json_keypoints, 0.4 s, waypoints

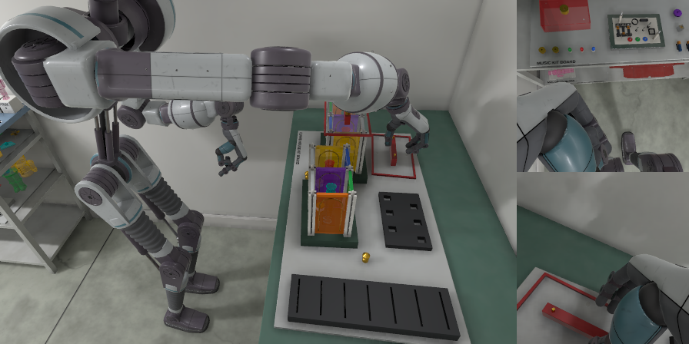R 852 154 920, -19 16 -97, 98 -7 -20, 47, tips 21 24 153, 34 91 155, 9 92 155. L 235 135 776, -56 -51 -66, -69 -16 71, 0, tips 30 -55 100, 26 -60 154, 8 -54 93. Base. Camera 600 -828 1635, -17 74 -65, 98 16 -7
{"right": {"points": [874.6, 135.1, 1036.0, 819.1, 156.4, 926.6, 884.2, 152.0, 912.9], "thumb": [21.1, 24.5, 153.3], "index": [33.9, 91.5, 154.9], "middle": [8.9, 91.6, 154.7]}, "left": {"points": [301.8, 195.8, 855.0, 227.9, 133.5, 783.2, 241.7, 136.7, 769.0], "thumb": [29.7, -54.9, 99.6], "index": [25.8, -59.5, 153.6], "middle": [8.4, -54.0, 93.3]}, "base": [0.0, 0.0, 0.000]}

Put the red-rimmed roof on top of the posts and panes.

{"right": {"points": [873.6, 148.5, 1028.3, 824.0, 169.4, 917.6, 877.3, 165.8, 906.5], "thumb": [21.2, 31.0, 153.3], "index": [33.9, 85.0, 154.9], "middle": [8.9, 85.6, 154.7]}, "left": {"points": [301.7, 195.8, 855.2, 227.8, 133.6, 783.3, 241.6, 136.7, 769.2], "thumb": [29.7, -55.1, 99.3], "index": [25.8, -58.6, 153.6], "middle": [8.4, -53.9, 93.3]}, "base": [0.0, 0.1, 0.000]}
